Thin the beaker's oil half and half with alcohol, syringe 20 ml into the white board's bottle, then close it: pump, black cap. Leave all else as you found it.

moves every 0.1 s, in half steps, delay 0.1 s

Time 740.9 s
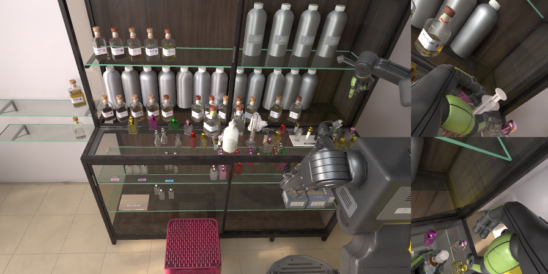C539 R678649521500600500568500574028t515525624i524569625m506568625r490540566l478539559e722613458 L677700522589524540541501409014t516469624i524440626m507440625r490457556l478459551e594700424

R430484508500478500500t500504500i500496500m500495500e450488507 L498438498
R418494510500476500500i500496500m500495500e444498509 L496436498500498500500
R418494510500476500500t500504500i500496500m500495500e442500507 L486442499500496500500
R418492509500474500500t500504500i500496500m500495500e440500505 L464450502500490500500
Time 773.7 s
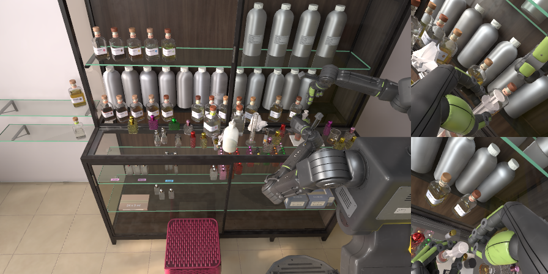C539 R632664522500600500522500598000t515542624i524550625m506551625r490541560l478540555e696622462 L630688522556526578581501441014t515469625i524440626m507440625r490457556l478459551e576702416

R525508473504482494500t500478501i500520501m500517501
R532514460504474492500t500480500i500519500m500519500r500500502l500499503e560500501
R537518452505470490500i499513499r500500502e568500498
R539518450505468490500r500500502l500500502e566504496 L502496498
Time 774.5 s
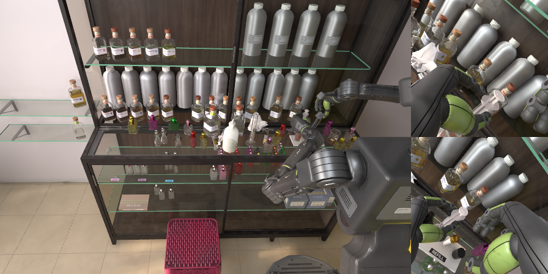C539 R645671506511599511481492598040t515519624i524574626m506575625r490541565l478539560e721623460 L630686522556526578581501441014t515469625i524440626m507440625r490457556l478459551e576701418

R521510473503468488500 L508472494490510495500
R517508477505468488500 L512488493481516491500
R513506479505466490500 L514496493477520489500
R511506481505466490500 L515498489475522489500
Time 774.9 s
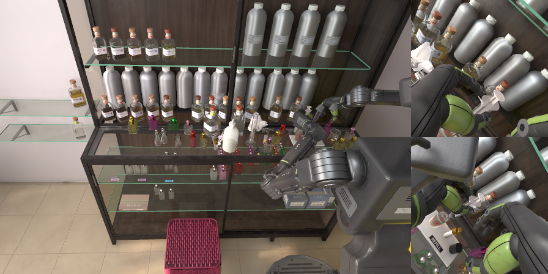C539 R650674501516597518456491589040t515519624i524574626m506575625r490540566l478539560e729623458 L633682521565531570575490435014t515469625i524440626m507440625r490457556l478459551e573698422

R513506481505468490500 L515500489475524489500e473474524
R515506481505468490500 L516502491475524487500e473474524
R515504481505468490500 L518502491475522487500
R513506479505468490500e527494486 L518500491473522489500t503476491m499508497
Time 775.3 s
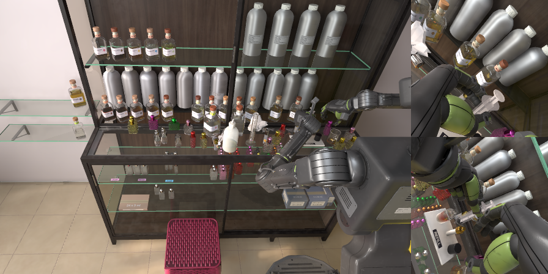C539 R653675497518595526435492575040t515519624i524574626m506575625r490540566l478539560e736624455 L637683519578536551562471427014t515469625i524440626m507440625r490457556l478459551e569694426

R513506479505466490500 L517500489473522489500
R515506481505466490500 L516502491475522487500
R515506481505468490500 L518504491475524487500
R515506481505468490500 L518502491475524489500
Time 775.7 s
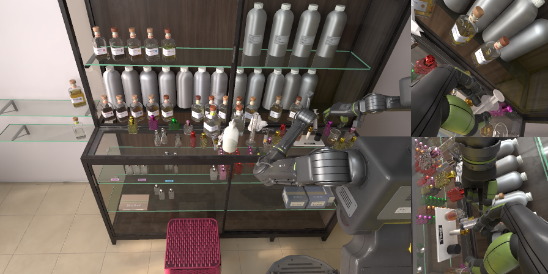C539 R656677493517592536416495553040t515519624i524574626m506575625r490540566l478539560e742623452 L641684516589536527543449426014t515469624i524439626m506439626r490457556l478459551e567689430

R515506481505466490500 L517502489475522489500
R515506479505466490500 L521502489475522487500
R515506481505468490500 L527504486475522487500
R513506481505468490500 L533506482475522489500
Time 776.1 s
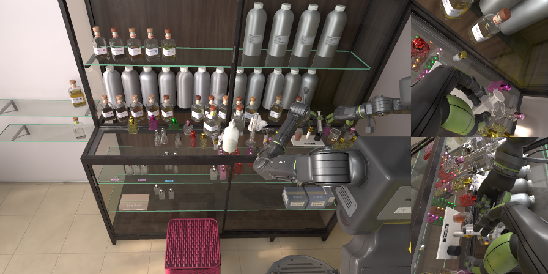C539 R659678490515589543406500533040t515519624i524574626m506575625r490540566l478539560e748623448 L646684514594532508528434430014t515469624i524439626m506439626r490457556l478459551e569686435

R513504481505470490500 L543508478475522489500
R513504483505472490500 L549510473475522489500
R509504487504478494500e509490489 L550510471477522489500
R506502492502488496500 L547510473479520489500
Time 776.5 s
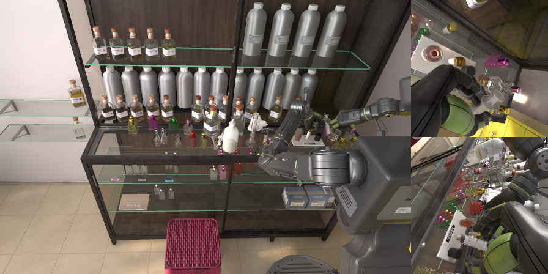C539 R661680487511586549401506511040t515519624i524574626m506575625r490540566l478539560e752621445 L655687508596523487511420441014t515469624i524439626m506439626r490457556l478459551e576685438

L535506480484514493500
R498498496500498498500 L519502487490508497500
L508500492
R498498498500500500500
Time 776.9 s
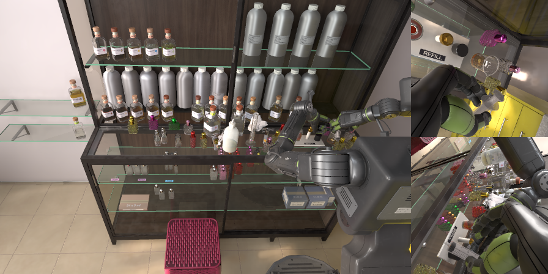C539 R662680486510586550401508507040t515519624i524574626m506575625r490540566l478539560e752621445 L662688504596517476502414449014t515469624i524439626m506439626r490457556l478459551e580684440

hold
hold
hold
hold
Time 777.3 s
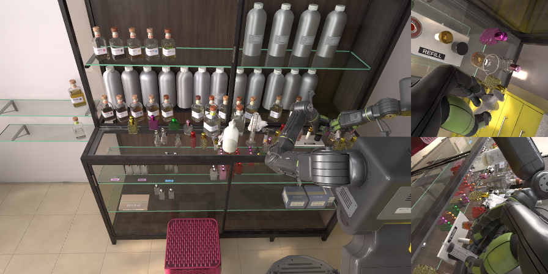C539 R662680486510586550401507508040t515519624i524574626m506575625r490540566l478539560e752621444 L662688504596517476502414449014t515469624i524439626m506439626r490457556l478459551e580684439

R496498498 L496498500
hold
L496498498
hold
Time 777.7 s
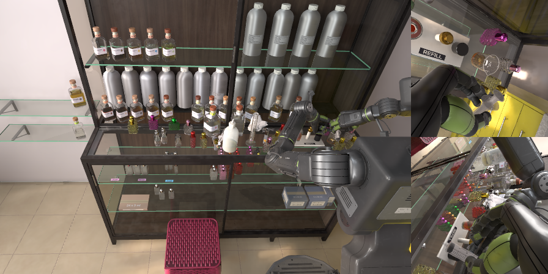C539 R661680486510586550401507508040t515519624i524574626m506575625r490540566l478539560e752621445 L662688504596517476502414449014t515469624i524439626m506439626r490457556l478459551e580684440

hold
R502508502
R506518506
R511530511
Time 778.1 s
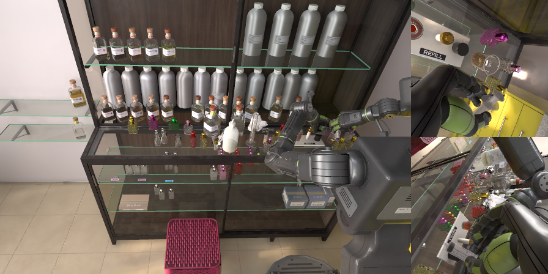C539 R662682487510586550401507508040t515519624i524574626m506575625r490540566l478539560e752622445 L662688504596517476502414449014t515469624i524439626m506439626r490457556l478459551e580684439

R511538515502500500500
R507536516
R503528514
R503520510
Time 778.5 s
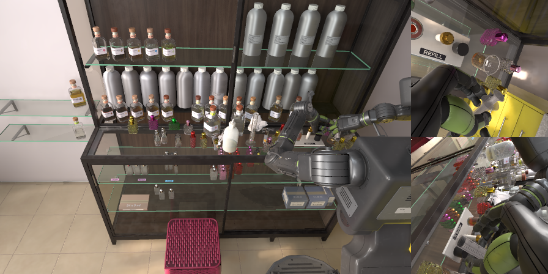C539 R664689490510586550401507508040t515519624i524574626m506575625r490540566l478539560e752627445 L662688504596517476502414449014t515469624i524439626m506439626r490457556l478459551e580684439

R500512506
hold
hold
Rt500505500i500494500m500495500
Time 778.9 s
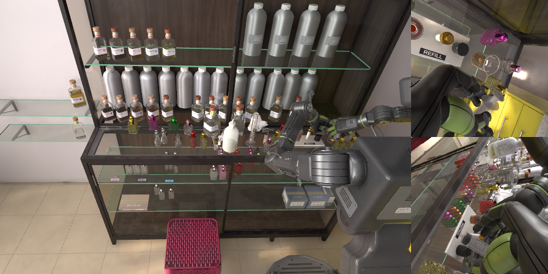C539 R664692492510586550401507508040t515519624i524574626m506575625r490540566l478539560e752628446 L662688504596517476502414449014t515469624i524439626m506439626r490457556l478459551e580684439

hold
Ri500494499
Rt500504500i500494499m500495500
Ri500494500m500495500
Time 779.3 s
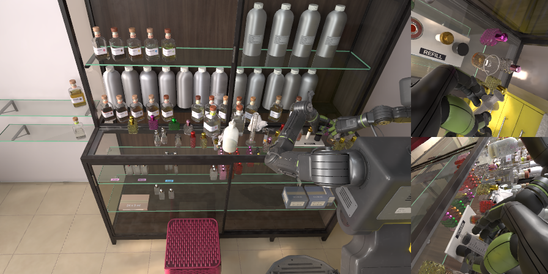C539 R664692492510586550401507508029t515524624i524567625m506569625r490540566l478539560e752628445 L662688504596517476502414449014t515469624i524439626m506439626r490457556l478459551e580684439

Rt500503500i500496500
Rt500504500i500496500m500495500
Ri500495500m500495500
Rt500504500
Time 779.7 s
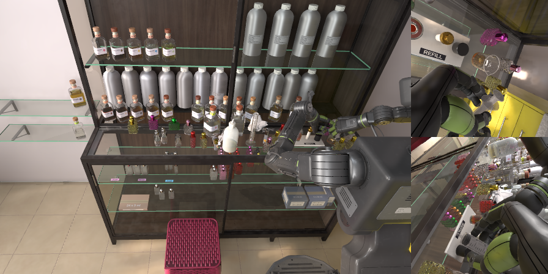C539 R664692492510586550401507508021t515528624i524562625m506564625r490540566l478539560e752628445 L662688504596517476502414449014t515469624i524439626m506439626r490457556l478459551e580684439

Rt500501500i500501500m500495500 Lt502477492i498513495m499510496
Rt501508498i499497498m500497498r500500499l501500499
Rt502516495i498493497m500494497r500500497l501500497
Rt502523492i498489496m500491495
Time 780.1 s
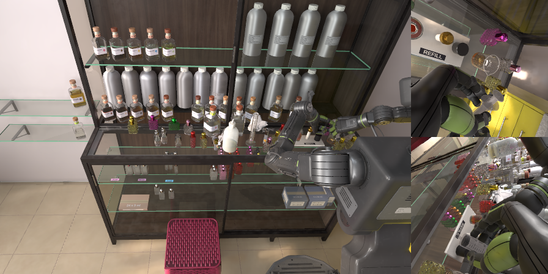C539 R664692492510586550401507508017t515529624i524561625m506562625r490540566l479539559e752628446 L662688504596517476502414449014t515469624i524440626m506439626r490457556l478459551e580684439

Rt502521493m500490496r500500497
Ri498489496m499489495r500500497l501500497
hold
Ri498489497r500500497
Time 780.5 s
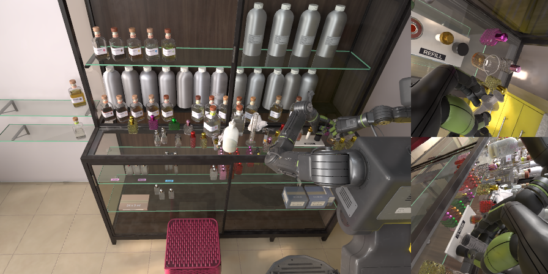C539 R664692492510586550401507508015t515531624i523561625m506561625r490540562l479539556e752628446 L662688504596517476502414449014t515469624i524440626m506440626r490457556l478459551e580684439

Rr500501497l500500498
hold
Lt502482494i498509497m500507497
Rt502521493r500501498l500501498 Lt501494498i499503499m500502499
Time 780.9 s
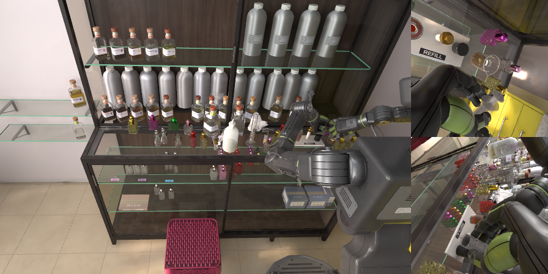C539 R664692492510586550401507508015t515530624i523560625m506561625r490540559l479539553e752628446 L662688504596517476502414449014t514469624i524440626m506439626r490457556l478459551e580684439

Lt500501500i500499500m500499500
Lt500503500i500497500m500497500
Rm500490496r500501499l500501499 Lt500505500i500495500m500495500
Lt500513499i500485499m500485499r500502503l500500503
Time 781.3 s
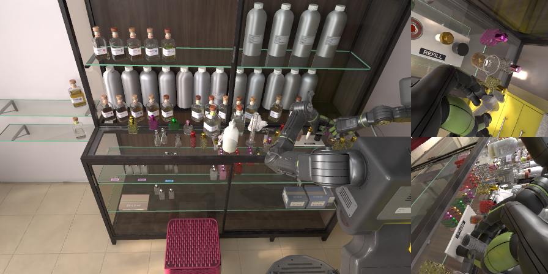C539 R664692492510586550401507508015t515530624i523560625m506561625r490541557l478540552e752628446 L662688504596517476502414449019t514472625i524437626m506437626r490457556l478459551e580684439

Lt501510500i500488500m500488500r500501503l500501503
Rr499501499l500501500 Lt501506500i500492500m500492500r500502507l501502506
Lm500499500r500500504l500501504
Lt500499500r500500504l500500503
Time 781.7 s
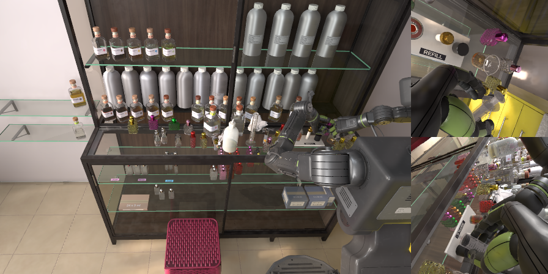C539 R664692492510586550401507508015t515530624i523560625m506561625r490542556l478542551e752628445 L662688504596517476502414449041t515481624i524425626m506425626r490459562l478461556e580684439

Lr500500502l500500502
L494496498r500500502
L486496501
L472494504r500500502l501500501
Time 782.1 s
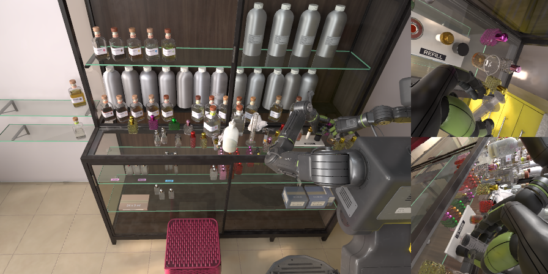C539 R664692492510586550401507508015t515530624i523560625m506561625r490542556l478542551e752628445 L661688504596517476502414449040t515481624i524425626m506425625r490459564l478461558e579684439

R500498498 L462492506r500501501
R510498499496502500500 L458490508r500501501l501500501
R524500503492504502500 L460490508r500501501
R548502507486506505500 L470492506
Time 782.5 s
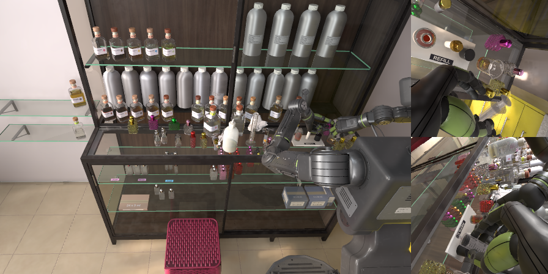C539 R666692492510587548401507509015t515530624i523560625m506561625r490542556l478542551e754627444 L653687506596517476502414449040t515481624i524425626m506425625r490459566l479461559e575683439

R569502512480508507500 L482496501
R577500514476508507500 L492496500
R575502512478508507500
R555502509484506505500e519502479
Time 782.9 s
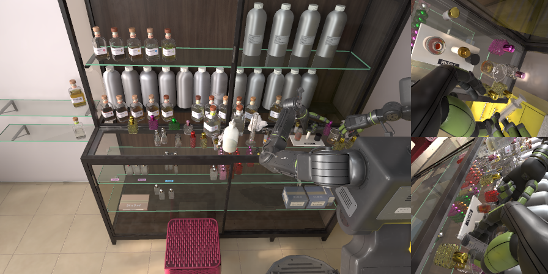C539 R681693494508594534401504513015t515530624i523560625m506561625r490542556l478542551e762627436 L650686507596517476502414449040t515481624i524425626m506425625r490460566l479461559e574682439

R532500504488504503500
R512498501
hold
L498498496
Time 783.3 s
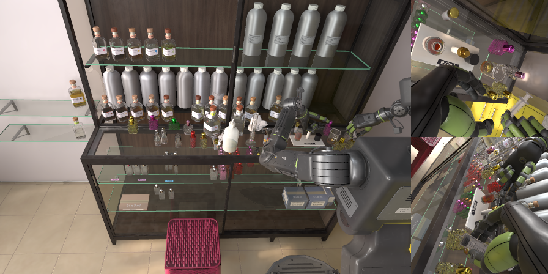C539 R687694495507596527401502516015t515530624i523560625m506561625r490542556l478542551e763627434 L650686507596517476502414449040t515481624i524425626m506425625r490460566l479461559e574682439

hold
hold
B496503500
B490509501
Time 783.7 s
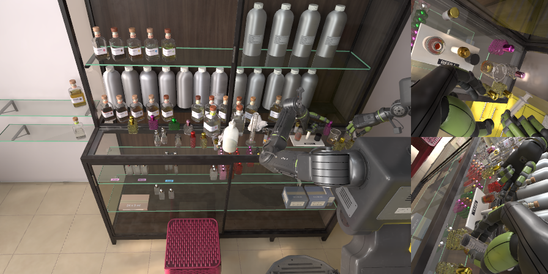C539 R687694495507596527401503516015t515530624i523560625m506561625r490542556l478542551e763627434 L650686507596517476502414449040t515481624i524425626m506425625r490460566l479461559e573683439

B482517502
B475523502
L492494492500500498500 B468529503
B463534504
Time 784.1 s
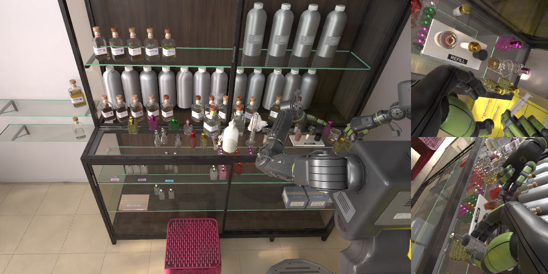C539 R679694487507596527401503515015t515530624i523560625m506561625r490542556l478542551e753627424 L642686498596517477502414449040t515481624i524425626m506425625r490460566l479461559e563683427

B459538504
B455541504
B452544504
B451545504
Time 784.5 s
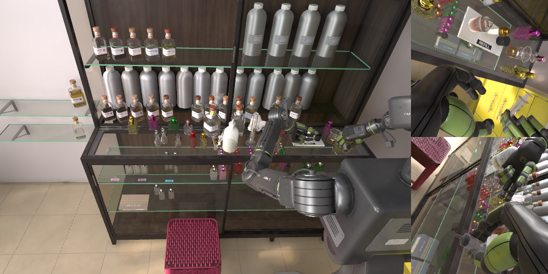C539 R661694468506596527401503514015t515530624i523560625m506561625r490542556l478542551e736627405 L624686479596516478503414449040t515481624i524425626m506425625r490460566l479461559e546683406

B450545504
B451545505
B453544505
B456541504
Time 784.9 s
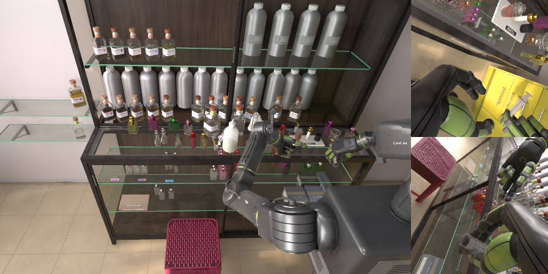C539 R638694442506596528401503512015t515530624i523560625m506561625r490542556l478542551e716627384 L601686453596516479503414449040t515481624i524425626m506425625r490460566l479461559e527683383

Rt501520493i499490496r500501500 B459537503
B464533503
B470527503
B476521503
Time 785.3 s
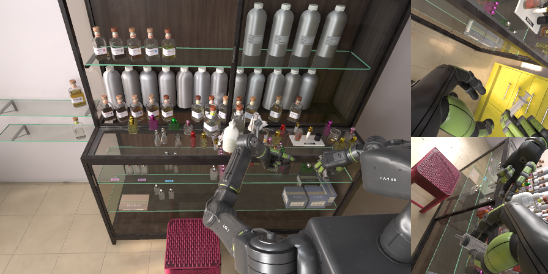C539 R624694427506596528401503511015t514530624i524560625m506561625r490543556l478542551e702627368 L587686437597516480504414449040t515481624i524425626m506425625r490460566l479461559e513682365

B483515502
B491509501
B497504500
B500504500
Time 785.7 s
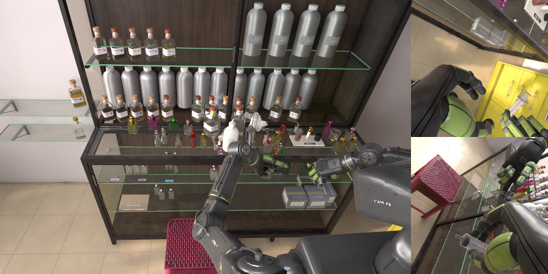C539 R618694420506596528401503511015t514530624i524560625m506561625r490543556l478542551e697627363 L581686430597516481504414449040t515481624i524425626m506425625r490460566l479461559e508682359

B502508500
B502514501
B501520501
B501525502
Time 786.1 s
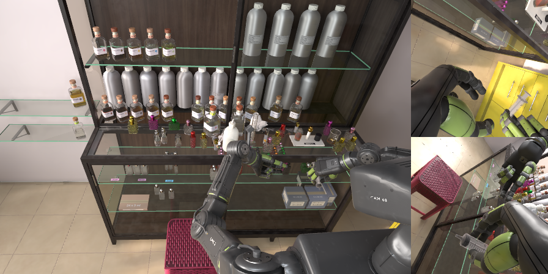C539 R615694421505596528401502511015t514530624i524560625m506561625r490543556l478542551e692627364 L578686431597516481505414450040t515481624i524425626m506425625r490460566l479461559e502683359

B502529502
B503534502
B504538502
B504542503
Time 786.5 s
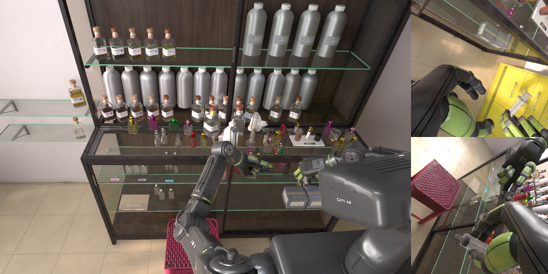C539 R600694421505596528401502510015t514530624i524560625m506561625r490543556l478542551e677627364 L563686430597516481505414449040t515481624i524425626m506425625r490460566l479461559e487683359

B504546503
B504550503
B505554503
B505557504
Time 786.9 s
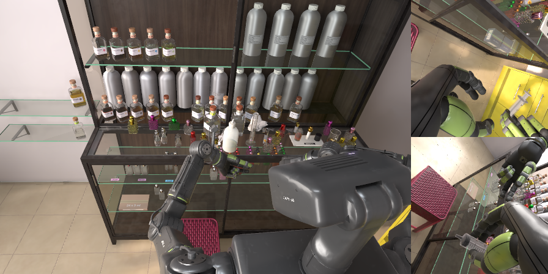C539 R575694421505596528400502509015t514530624i524560625m506561625r490543556l478542551e654627365 L537686430597516482505414449040t515481624i524425626m506425625r490460566l479461559e465683358

B505560504
B505562504
Rt502521493i499491497m499489495 B506565504
B506567505
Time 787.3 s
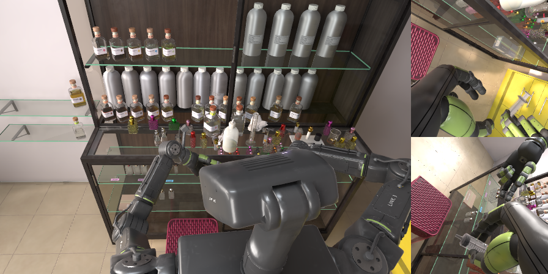C539 R550694421505596528400503508015t514530624i524560625m506561625r490543556l478542551e626627366 L512686430597516483506414450040t515481624i524425626m506425625r490460566l479461559e437683356

B506568505
B506569504
B506570504
B506571505
